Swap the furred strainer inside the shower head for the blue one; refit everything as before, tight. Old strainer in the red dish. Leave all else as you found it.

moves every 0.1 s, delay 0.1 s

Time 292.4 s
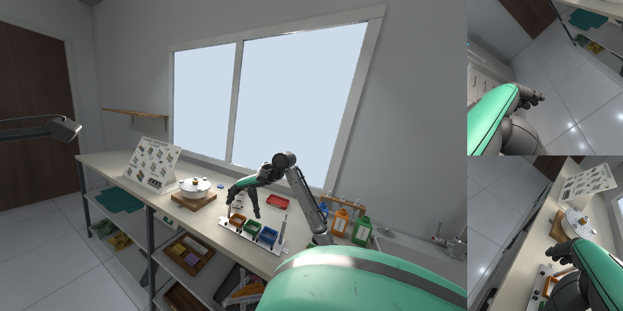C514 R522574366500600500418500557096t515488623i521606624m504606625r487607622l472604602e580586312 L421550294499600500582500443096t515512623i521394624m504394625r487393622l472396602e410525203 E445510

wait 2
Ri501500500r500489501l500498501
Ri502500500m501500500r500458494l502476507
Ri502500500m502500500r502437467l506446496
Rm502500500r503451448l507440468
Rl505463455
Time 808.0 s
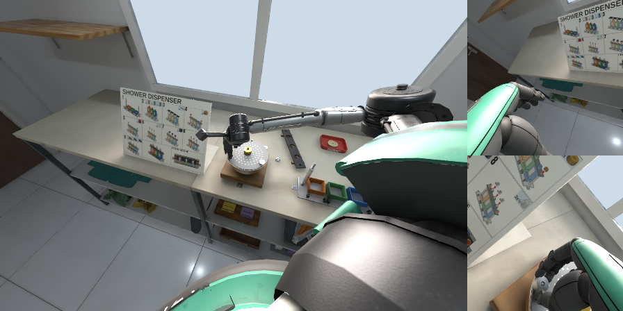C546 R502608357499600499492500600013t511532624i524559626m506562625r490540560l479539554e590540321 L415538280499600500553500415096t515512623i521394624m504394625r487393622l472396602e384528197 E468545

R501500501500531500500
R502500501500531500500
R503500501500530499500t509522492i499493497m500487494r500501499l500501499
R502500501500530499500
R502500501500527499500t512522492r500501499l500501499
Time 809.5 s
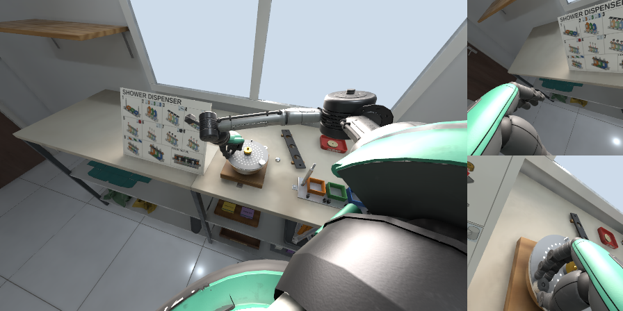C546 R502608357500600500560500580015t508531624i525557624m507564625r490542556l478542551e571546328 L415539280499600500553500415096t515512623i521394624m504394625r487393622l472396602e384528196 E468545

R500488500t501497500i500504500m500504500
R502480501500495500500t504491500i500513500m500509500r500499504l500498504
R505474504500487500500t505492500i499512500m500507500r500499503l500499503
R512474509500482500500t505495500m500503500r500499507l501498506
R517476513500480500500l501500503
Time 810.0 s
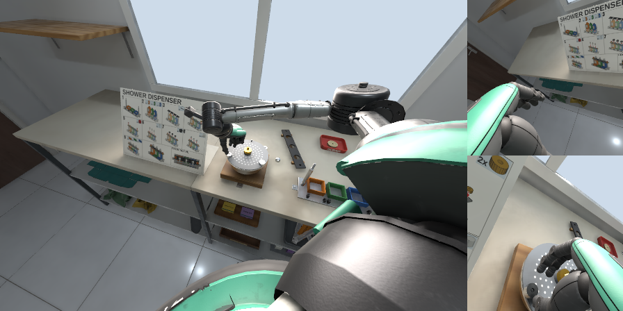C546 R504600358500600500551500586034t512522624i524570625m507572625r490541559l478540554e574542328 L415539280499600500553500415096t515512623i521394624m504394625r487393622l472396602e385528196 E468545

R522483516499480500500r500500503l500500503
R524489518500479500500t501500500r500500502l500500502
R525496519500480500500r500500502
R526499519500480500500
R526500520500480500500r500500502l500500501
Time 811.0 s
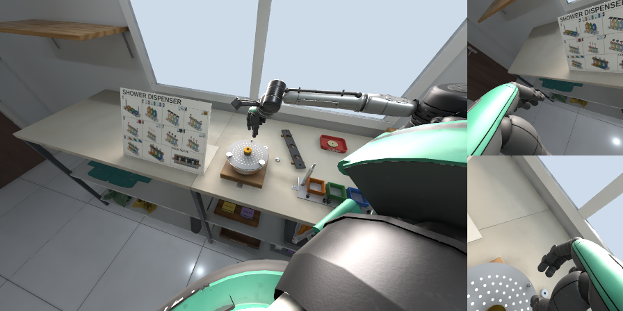C546 R529595378500600499479501598034t515522624i524571625m507571625r490540566l479539560e606534308 L415539280499600500553500415096t515512623i521394624m504394625r487393622l472396602e384528196 E468545

R525508519500480500500
R525511519500480500500
R522516517500480500500
R520520515500480500500
R516525512501480500500
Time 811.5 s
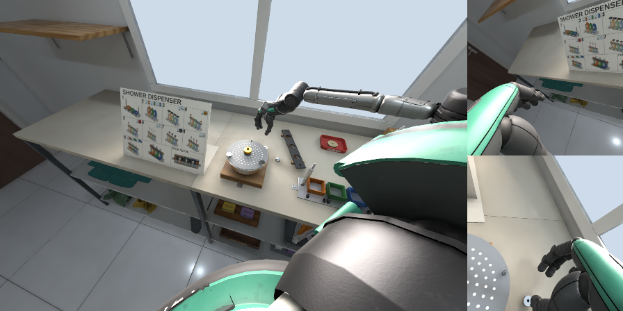C546 R540601386500600499449501586034t515522624i524571625m507571625r490540566l479539560e609534305 L415539280499600500553500415096t515512623i521394624m504394625r487393622l472396602e384528196 E468545

R512528509501480500500
R510530507501480499500
R509530507500480499500
R508530505500480500500
R505529503500480500500
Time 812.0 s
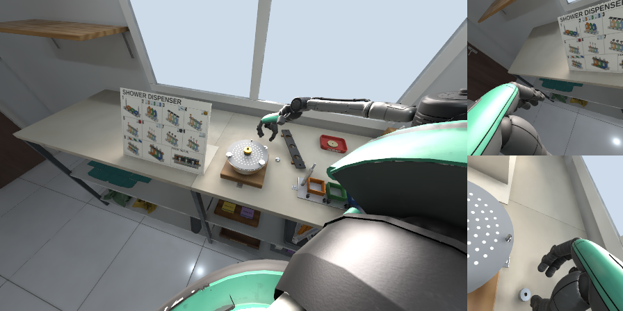C546 R545615391500600499423501564034t515522624i524571625m507571625r490540566l479539560e605537309 L415539280499600500553500415096t515512623i521394624m504394625r487393622l472396602e384528196 E468545

R503520502501485500500
R501509501e494502506
hold
hold
hold
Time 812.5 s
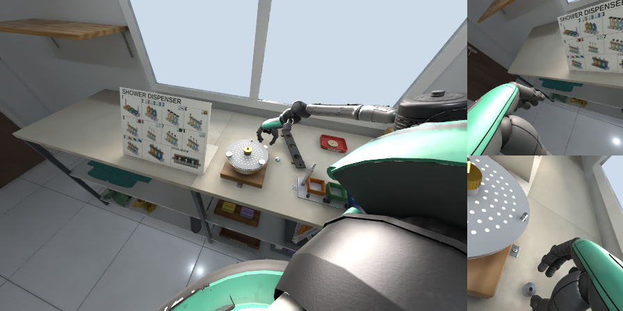C546 R546622391500600500413500550034t515522624i524571625m507571625r490540566l479539560e601539313 L415538280499600500553500415096t515512623i521394624m504394625r487393622l472396602e384528197 E468545

hold
R501512499
R502523499
R502526499
R501520500500500499500
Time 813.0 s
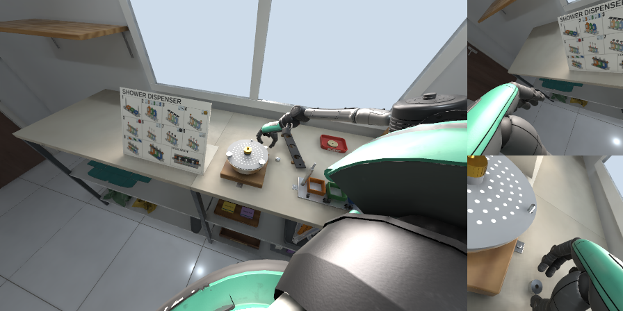C546 R547628391500600500414500550034t515522624i524571625m507571625r490540566l479539560e600541313 L415538280499600500553500415096t515512623i521394624m504394625r487393622l472396602e384528197 E468545

R500512500
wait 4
R500501500
hold
R500502500m499501500
hold
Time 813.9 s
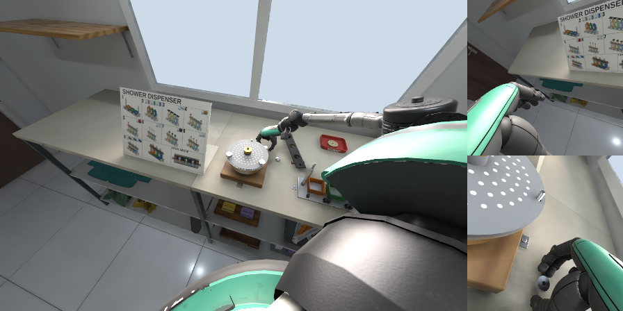C546 R547632391500600500414500550034t515522624i524571625m506571625r490540566l479539560e598543315 L415538280499600500553500415096t515512623i521394624m504394625r487393622l472396602e384528197 E468545

Ri500501501
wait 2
R501501500t500504500i500496500m501496500
Ri500495500
Rt500504500m500495500
Rt500504500i500495500m500495500
Ri500495500m500495500
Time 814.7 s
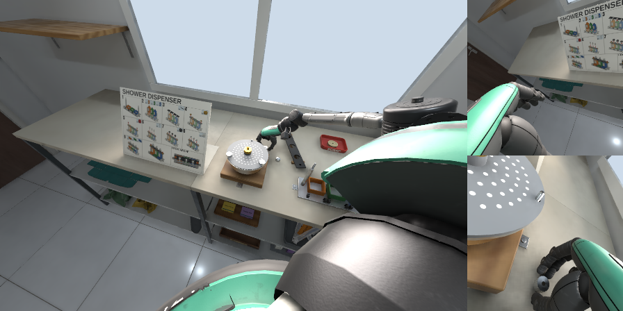C546 R547632391500600500414500550027t515526624i524567625m506568625r490540566l479539560e598543314 L415538280499600500553500415096t515512623i521394624m504394625r487393622l472396602e384528197 E468545

Rt500503500i500495500m500495500
Rt500504500i500494500m500495500
Ri500494500m500495500
Rt500499500i500494500m500500499
Ri500493500m500501500
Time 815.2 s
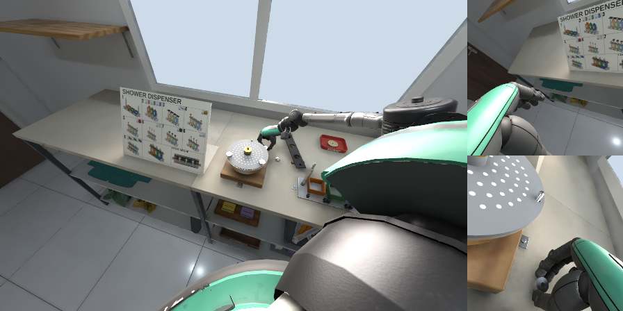C546 R547632391500600500414500550016t515530624i524560626m506561626r490540566l479539560e598543315 L415538280499600500553500415096t515512623i521394624m504394625r487393622l472396602e384528197 E468545

Rt500502499i499498499m500499499
Rt501511498i499496498m500495499r500500499l500500499
Rt502519495i498494497m499491497r500500497l500500497
R501498500t502522493i498490496m499490496l501500497
R501493500r500500497
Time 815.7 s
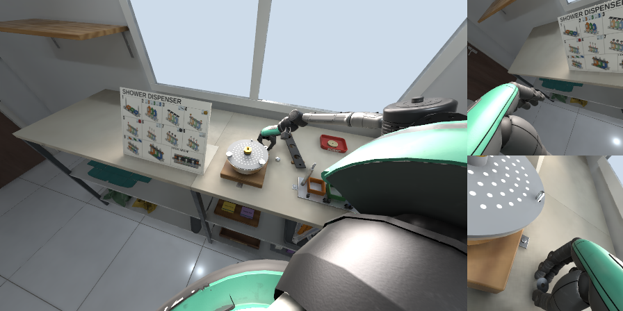C546 R547632391500600500414500550014t515530624i524557626m506560625r490540565l479539559e598543315 L415538280499600500553500415096t515512623i521394624m504394625r487393622l472396602e384528197 E468545

R499480500500499500500t501517495i498491497m500491496r500500497l501501497
R497464498500498500500t501513496i498493497m500492497
R496459497500494500500r499500497l500500498
R495468497500488500500t501514496r499500497l500500498
R494479497499483500500t501516495i499492497m500492496l500500498
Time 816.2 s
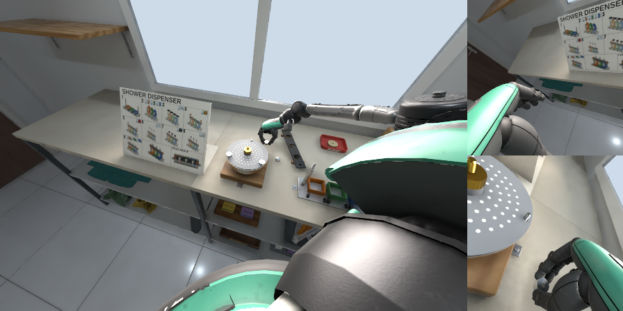C546 R546620391501600500412500547013t515531624i523557625m506560625r490540561l479540555e601539312 L415538280499600500553500415096t515512623i521394624m504394625r487393622l472396602e384528197 E468545

R494484497499481500500t501514496i499493498m500492497r500501497l500501498
R494484497499480500500
R494483497500480500500l500501499
R494483496500481500500
R494483496499481500500r500501499l500501499e489497508
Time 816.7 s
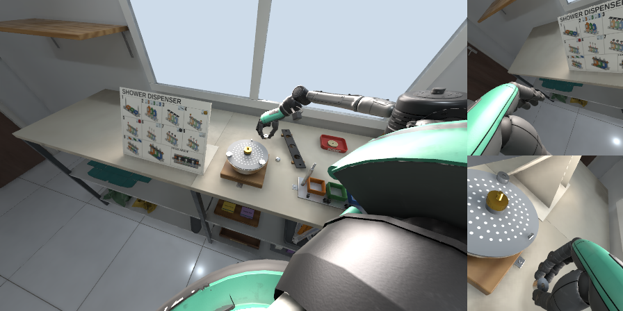C546 R543611389501600500401501516013t515531624i524557626m507560626r490541557l479541552e599539314 L415538280499600500553500415096t515512623i521394624m504394625r487393622l472396602e384528196 E468545

R495484497499481500500e487497510
R493484497499481500500
R492486495500481500500r500502499
R490486494500481500500
R489489493500480500500
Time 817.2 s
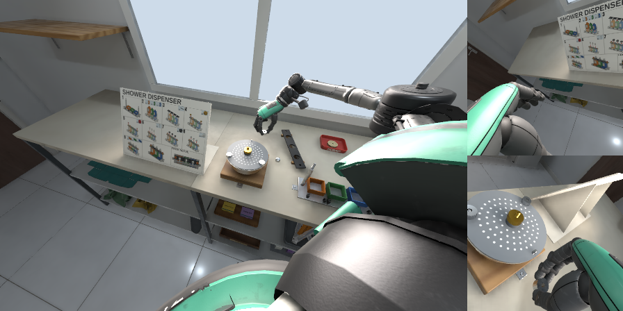C546 R540603387500600500401500483013t515531624i524557626m507560626r490542556l478542551e593538319 L415539280499600500553500415096t515512623i521394624m504394625r487393622l472396602e384528196 E468545

R487492492499481499500
R485496491499481499500
R484499491500481500500
R485501491500480500500
R486502490500481500500
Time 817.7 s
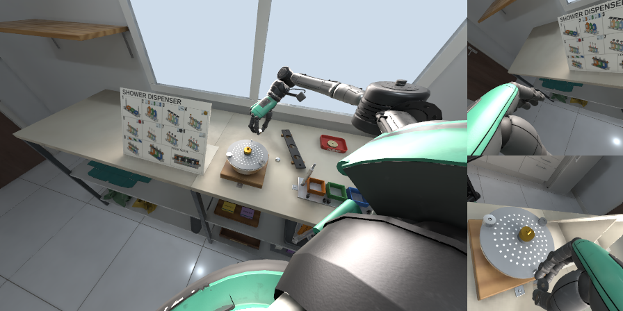C546 R533600383500600500413500451013t515531624i524557626m507560626r490543556l478542551e585539323 L415539280499600500553500415096t515512623i521394624m504394625r487393622l472396602e384528196 E468545

R487504491499481500500
R489507493499481499500e479500508
R492509495500481499500
R496509498500481500500
R500508499500485500500
